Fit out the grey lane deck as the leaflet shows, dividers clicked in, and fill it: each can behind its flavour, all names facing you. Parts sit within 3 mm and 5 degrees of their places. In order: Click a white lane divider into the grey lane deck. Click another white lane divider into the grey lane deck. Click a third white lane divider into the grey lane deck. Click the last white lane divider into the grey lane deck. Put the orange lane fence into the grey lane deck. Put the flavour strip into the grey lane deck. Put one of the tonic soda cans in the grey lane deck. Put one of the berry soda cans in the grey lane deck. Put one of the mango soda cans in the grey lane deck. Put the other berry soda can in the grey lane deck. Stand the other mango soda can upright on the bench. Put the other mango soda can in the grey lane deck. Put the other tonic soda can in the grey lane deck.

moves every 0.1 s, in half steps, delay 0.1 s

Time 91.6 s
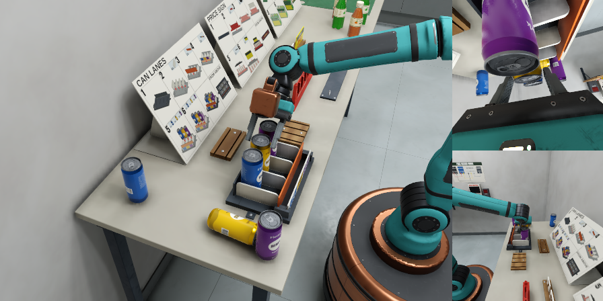C542 R522683458468570436590500456063

R504440455500532500500
R506470434500538500500
R508494424500542500500
R509500424500544503500
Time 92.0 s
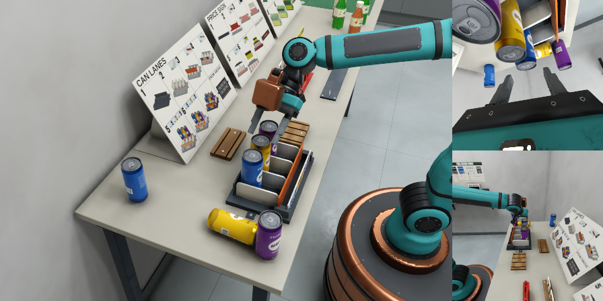C542 R523674449456571445578500438063

R508500430500544503500
R508502434499544501500
R507502437499544502500
R507502438499542502500
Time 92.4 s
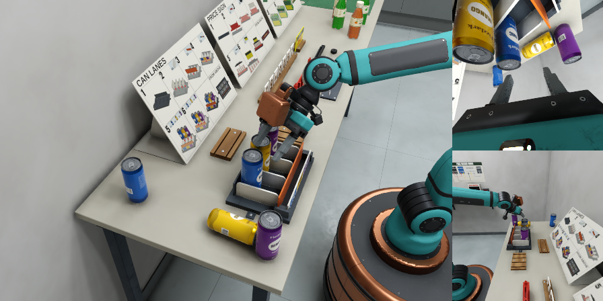C542 R524674436442571459557500418063

R508500441501540503500
R506500444499538502500
R508500446499538502500
R508500447500538500500
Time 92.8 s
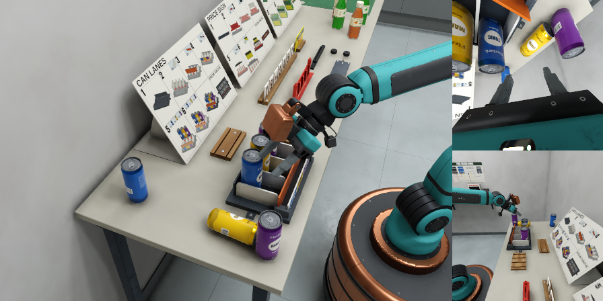C542 R525675425433570476534500406063

R508500444500538500500
R507500442500538500500
R506500440500540502500
R506500436500542502500
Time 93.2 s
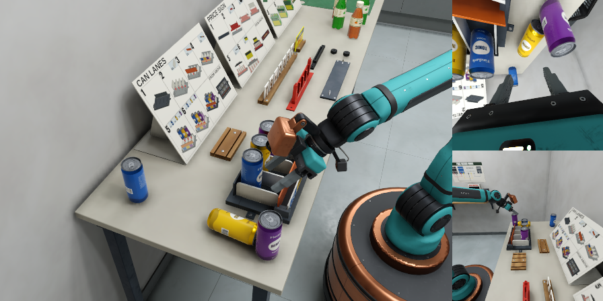C542 R526675414429570493510500401063

R509500432498544502500
R510502426498542502500
R509504427500540502500
R509510434500534500500
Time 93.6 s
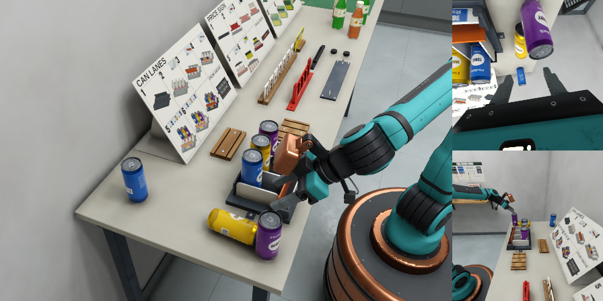C542 R527676401429569513482500402063

R506516452500528500500
R505522474500520500500
R504522492500512500500
hold
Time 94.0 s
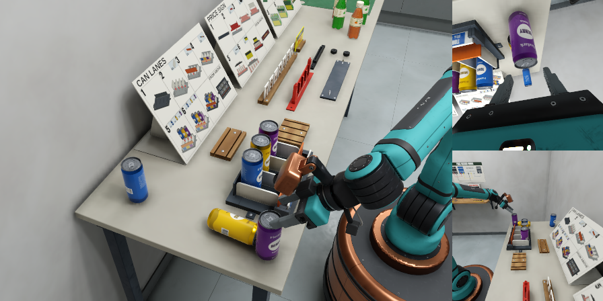C542 R528679393432569525466500406063

hold
R503498501
hold
hold
hold
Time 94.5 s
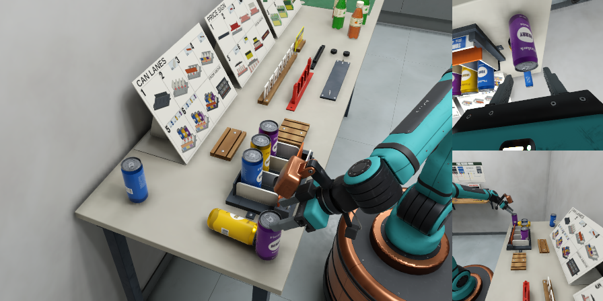C542 R528681393433569525465500406063

hold
R501498504
R502498506
hold
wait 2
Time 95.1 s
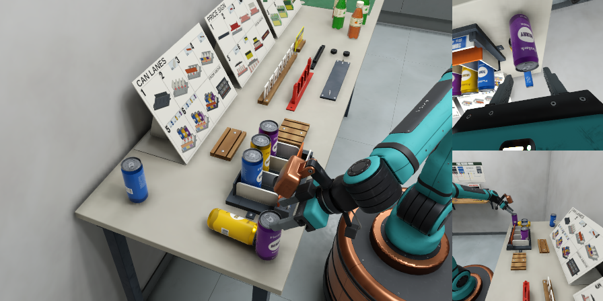C542 R528681393433569525465500406063

R493516505500500500509
R486536508
R479550508
R481550507
R486542508
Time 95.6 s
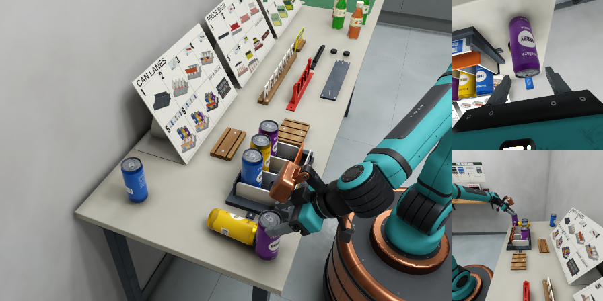C542 R526686394433569525465500406072

R489528506
R495512504
hold
hold
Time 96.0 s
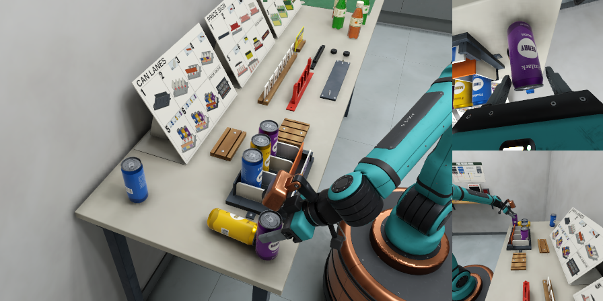C542 R523693395433569525465500406072

hold
R503498501500500500460
R503498501500500500460
R503498503500500500460
R501498502500500500490
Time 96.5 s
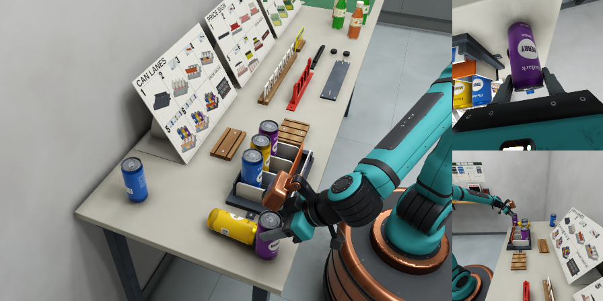C542 R523693395433569526465500406057

R501498502500500500490
R501496502500500500490
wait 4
R503470501
R503438503
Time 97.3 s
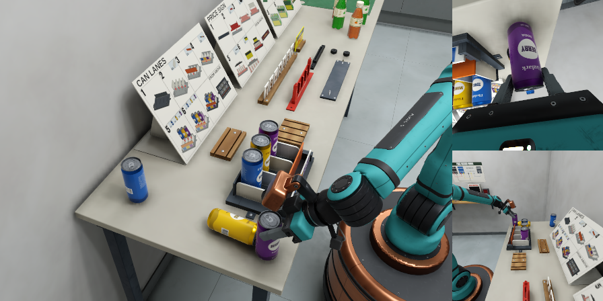C542 R523693395433570525465500406056

R505402507500496500500
R506386517500490500500
R514400548499484503500
R522430583499480503500
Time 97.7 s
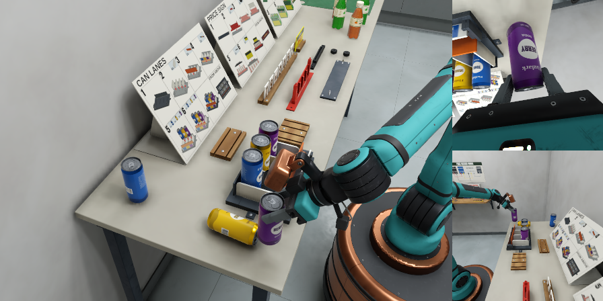C542 R523676396432570523469501405056

R530460610499478503500
R533478618500478500500
R534488619500478500500
R534490620502478500500
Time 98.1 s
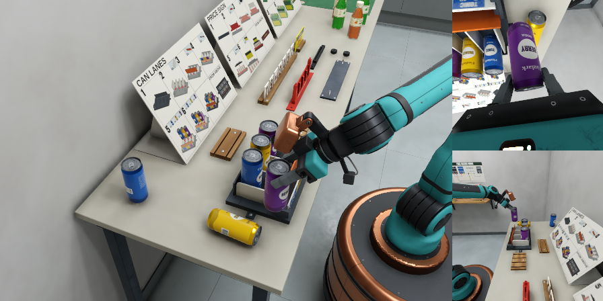C542 R528670416429570512483500402056

R535490618500476502500
R532490617500476502500
R533488612500478502500
R530488607502480500500
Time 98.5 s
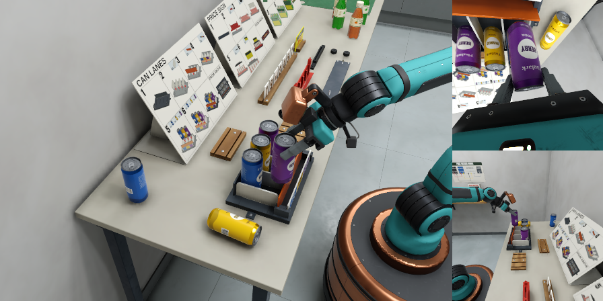C542 R534668439428570500498499400056

R530490602502482500500
R529492601502484500500
R528494596502486502500
R524502585502488500500
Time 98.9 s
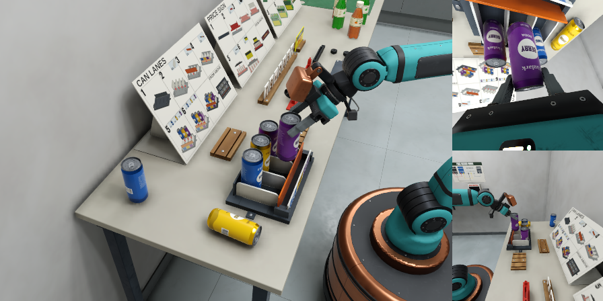C542 R539667458429570492510499401056

R518512567502490500500
R511524540
R506526517
R504516503500498500500
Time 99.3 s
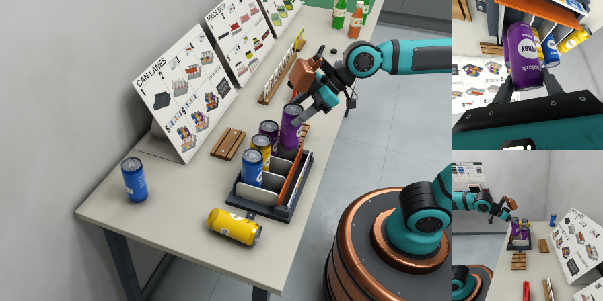C542 R542670469429569488516500401056

hold
R502498500
hold
hold
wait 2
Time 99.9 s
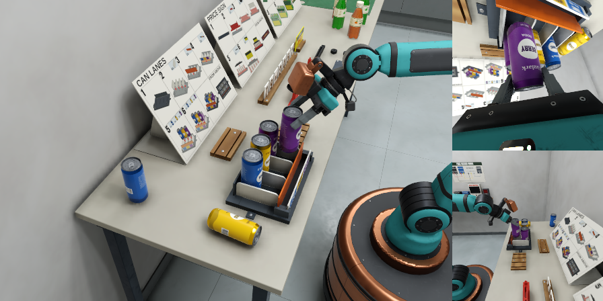C542 R542672469429569488517500401056

R502496498
hold
R502496498
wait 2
R502518500
R500538502
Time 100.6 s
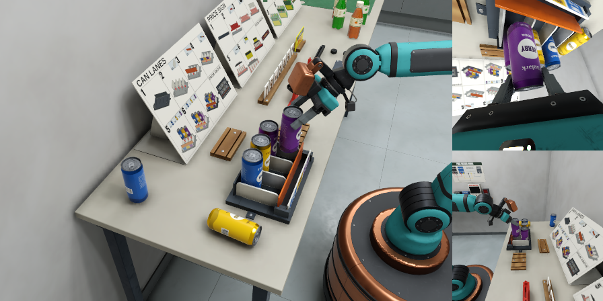C542 R542672469429569488517500401056

R500554502
R500554502
R502552502
R502544500
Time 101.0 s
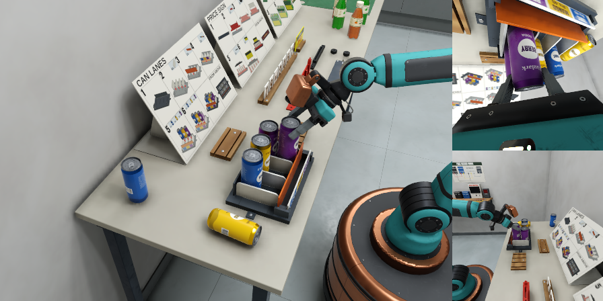C542 R542682469429569488517500401056

R502534500
R502522500
R504512501
hold
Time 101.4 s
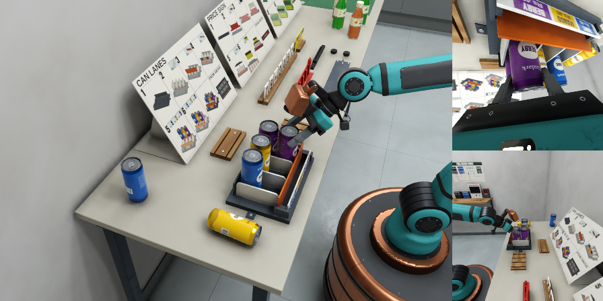C542 R542689469429569488517500401056

hold
hold
R502496500500500500500
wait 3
R502498500500500500510
R502498500500500500507
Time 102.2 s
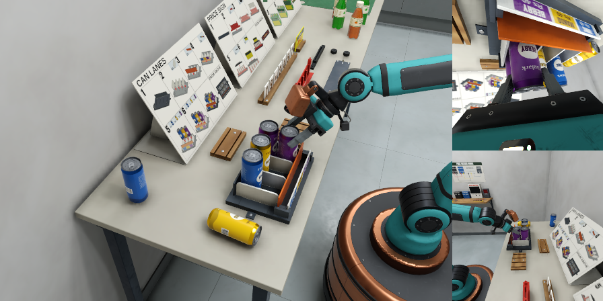C542 R542689469429569488517500401056

hold
hold
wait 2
R500474500500500500506
R500446498
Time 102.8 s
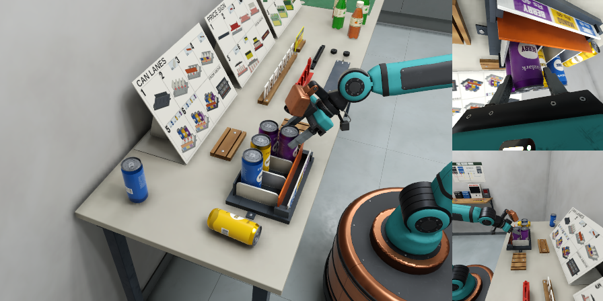C542 R542689469429569488517500401063

R499414494500504500500
R494398485500508500500
R482404461500514500500
R469426435500520500500
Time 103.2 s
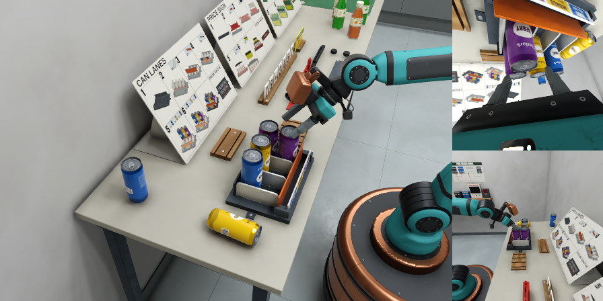C542 R541676468429569489514500401069

R458458414500524500500
R454482408500524500500
R452502402500524500500
R450514398500524500500
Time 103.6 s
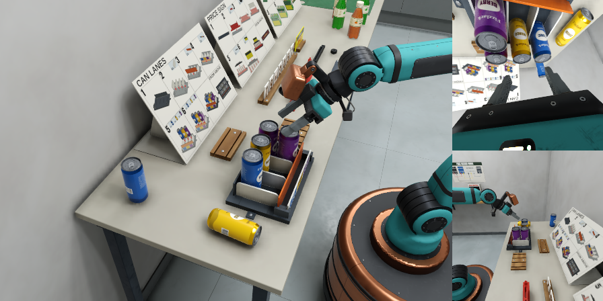C542 R534666454429570500500500400069

R450526396498522500500
R450532398498522500500
R452538401498522500500
R455542402500522500500
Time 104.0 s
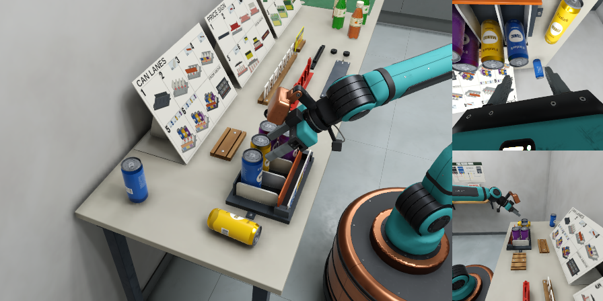C542 R525670435430570511485500401069

R455550405500522500500
R458560409500522500500
R462570419498520501500
R468578432498518501500
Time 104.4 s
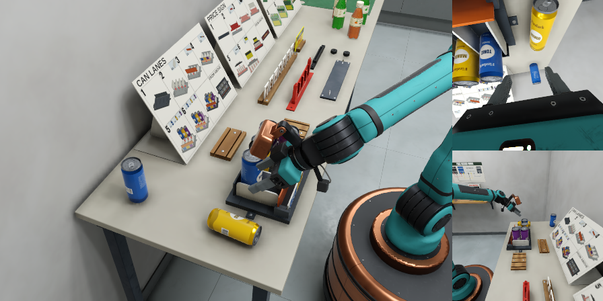C542 R516680417432570521470501405069

R477578453500514500500
R486572469500512500500
R494556485
R499540494497504499500
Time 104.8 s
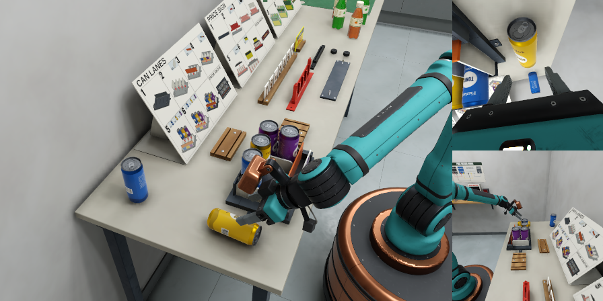C542 R510695406435570528460501408069

R502520499
hold
R501498502500500500500
R502498504
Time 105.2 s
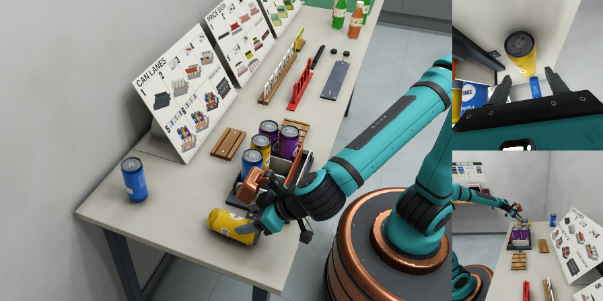C542 R510700405436571529459500409069

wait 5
R502496504
hold
hold
hold
R497518503500502500509
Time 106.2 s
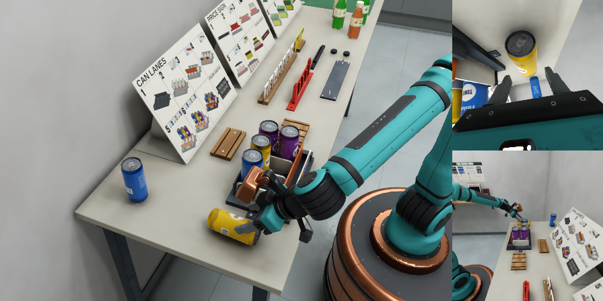C542 R510700406436571529459500409069

R493538508500504500500
R487556510500506500500
R489556510
R491546509500504500500
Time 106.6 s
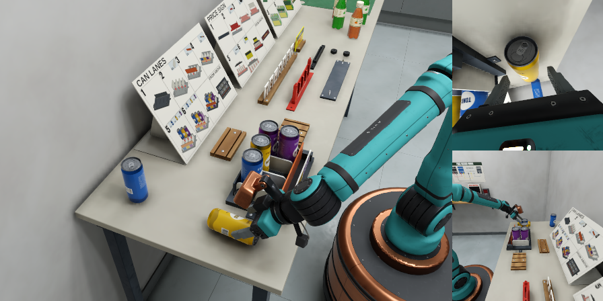C542 R509707407436571531457500410078

R495532507
hold
R499504503
R501498502
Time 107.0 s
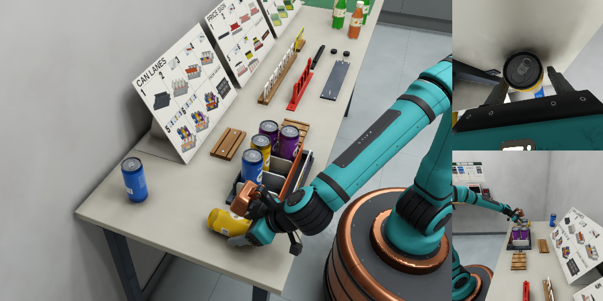C542 R507714408437571532455500411078

hold
hold
R503496501500500500460
R503496501500500500460
R501498502500500500460
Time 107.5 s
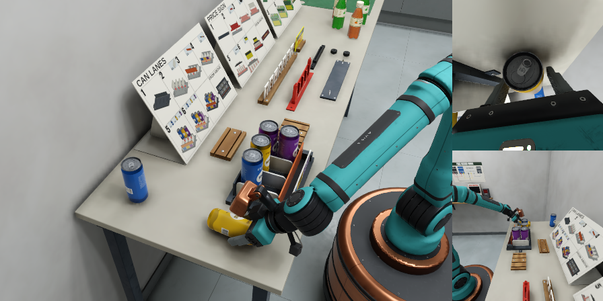C542 R507714408437571532455500411064

R502498504500500500460
R502498504500500500490
R502498504500500500490
R501498502500500500490
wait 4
R501472502
R501446502498502501500
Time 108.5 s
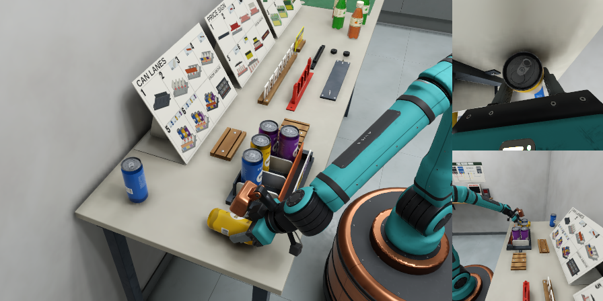C542 R507714408437571532455501411057

R500430504494510492500
R498434505488516481500
R493450504483522473500
R490462503481524471500
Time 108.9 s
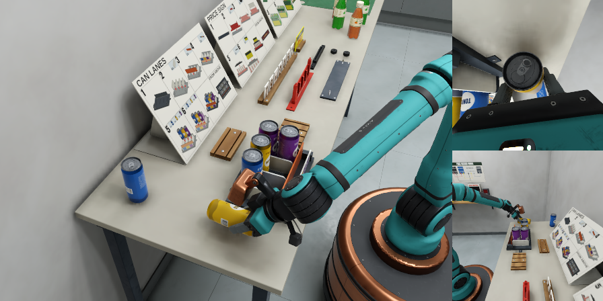C542 R507704408443576532451500413057

R487470506480524472500
R487474509479524473500
R486478508477524472500
R485480507476524473500
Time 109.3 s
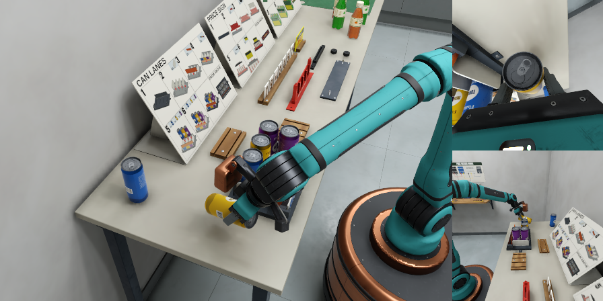C542 R504699409463588529438500422057

R484482509476524476500
R483484508475524477500
R483486509474524478500
R482486508473524479500
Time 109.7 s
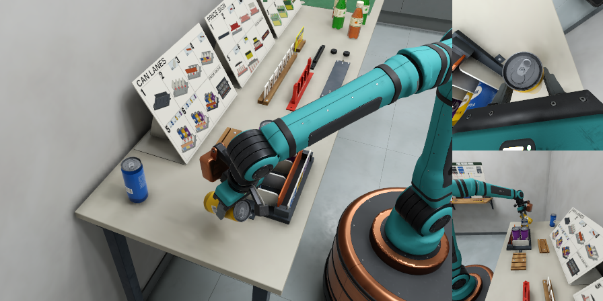C542 R501696410483597518426499433057

R481486510473524480500
R480486510470524480500
R479488509469524481500
R477490509470524483500
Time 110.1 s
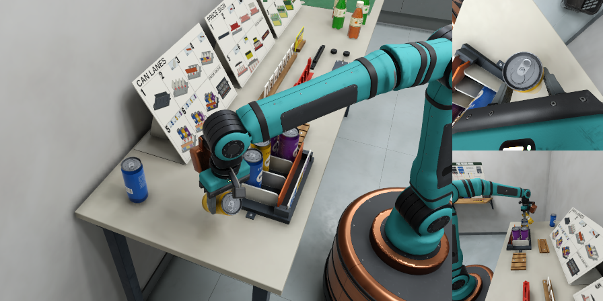C542 R497694411499600501416500445057

R478490510470524484500
R476490510469524486500
R474488512467524486500
R474490510466524487500
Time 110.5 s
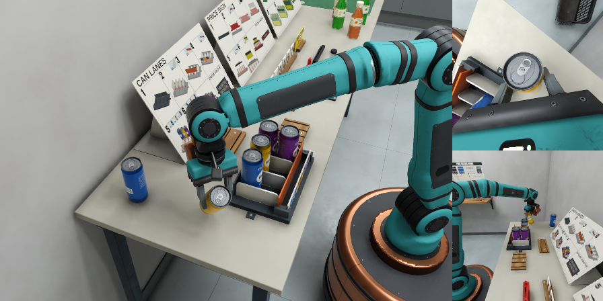C542 R493693413508598481409500459057

R472492510466524489500
R473492512467524491500
R471494512467524492500
R470496511465524493500
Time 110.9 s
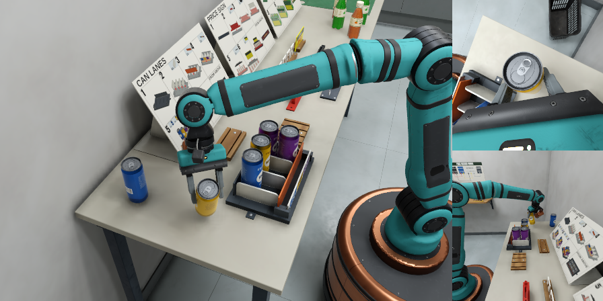C542 R487692414511590458403500475057

R471500512464524494500
R474504511466522496500
R480510509472520498500
R487516507478516500500
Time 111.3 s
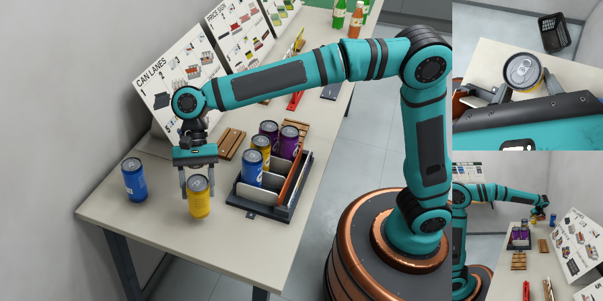C542 R481693416507578438401500490057

R494522504486510501500
R498524502
R502516500
hold
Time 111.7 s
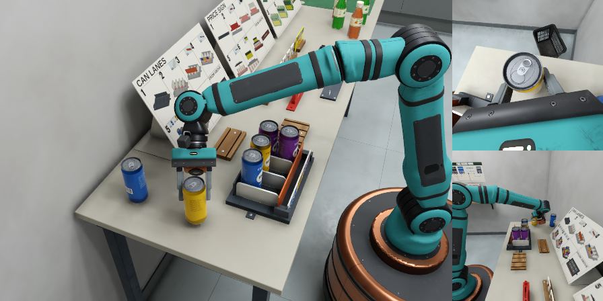C542 R479697417502571429400500497057

hold
R502496502
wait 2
R502500500
R500504500
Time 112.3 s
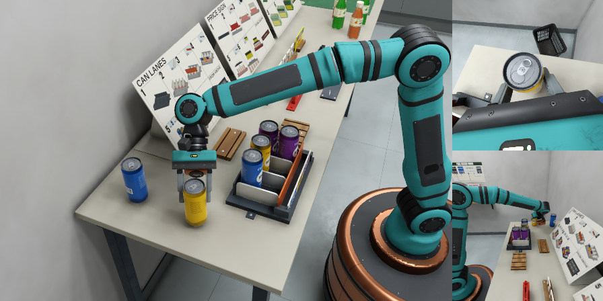C542 R479698417502571429400500497057

R500506500
R502506502
R502504502
R502504502
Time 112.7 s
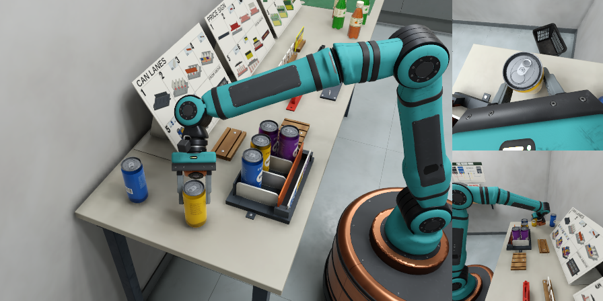C542 R479700417502571429400499497057

R502496500
hold
hold
hold
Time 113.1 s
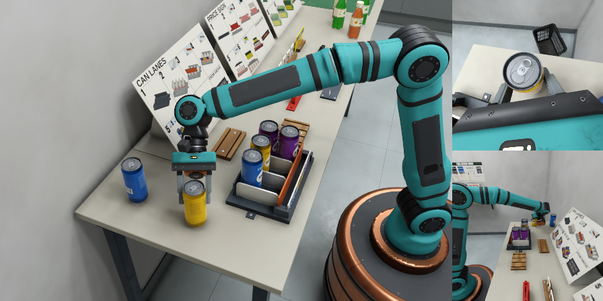C542 R479700417502571429400500497057

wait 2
R502498500500500498523
hold
R502500500
hold
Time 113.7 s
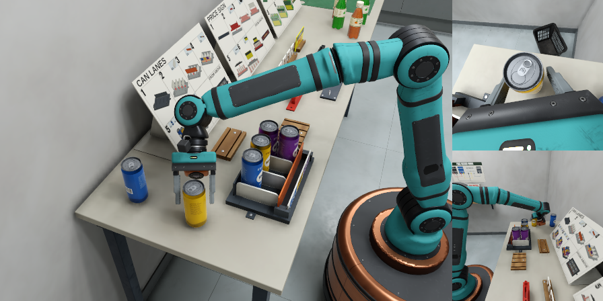C542 R479700417502571429400500497080

hold
hold
R502470502
R502440502
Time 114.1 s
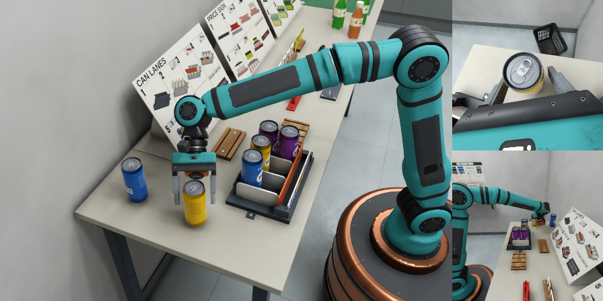C542 R479700417502571429400501497080

R502416502504496502500
R502418500508490502500
R502440500518480503500
R504468500524474503500
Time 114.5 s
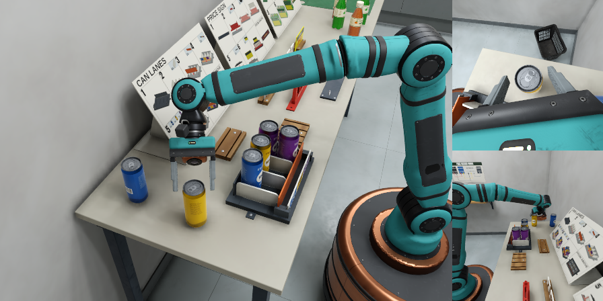C542 R479686417504573432400500493080

R504486500528470504500
R504492501529468506500
R504492503529466507500
R505492503529466509500
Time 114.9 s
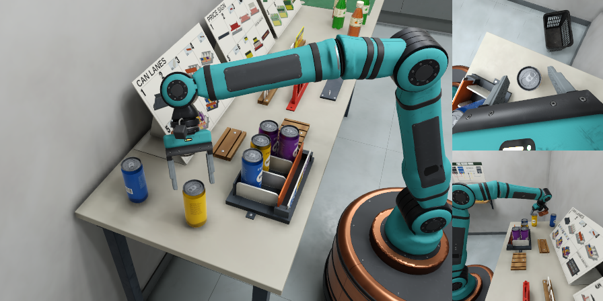C542 R480683417514585449404500474080

R505494504528468511500
R503494503527468512500
R503494503527468514500
R503494504526468515500
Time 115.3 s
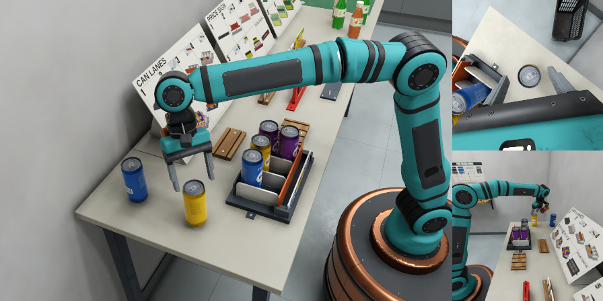C542 R480682418516593468411499454080

R504494505527468517500
R504494505526468519500
R503494502523468519500
R503496502522468520500
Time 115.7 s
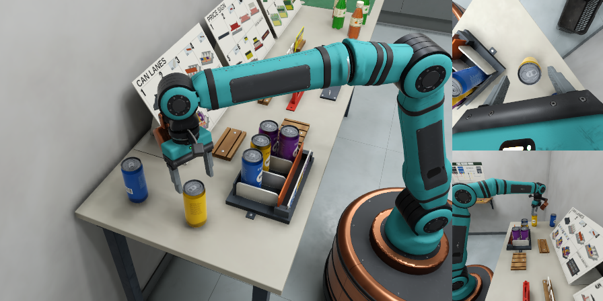C542 R480682418510599488423500436080

R503496503521468521500
R503494503521468524500
R501494504519468523500
R503494503517468524500
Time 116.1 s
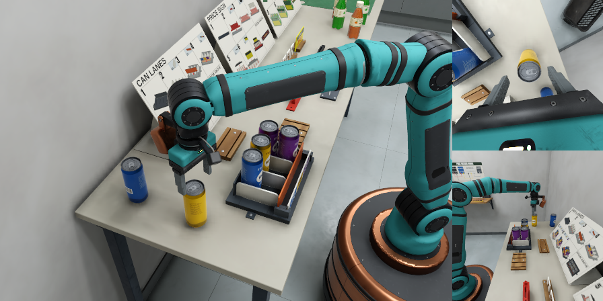C542 R480682419497600502439500421080

R504494505515468527500
R504496502514468529500
R504494502514468529500
R502494504513468529500
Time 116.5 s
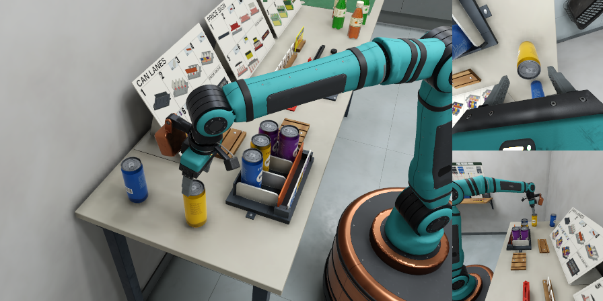C542 R481681419479597510457500410080

R503494503510468528500
R505496502507468529500
R504496501505468530500
R504496501504468532500
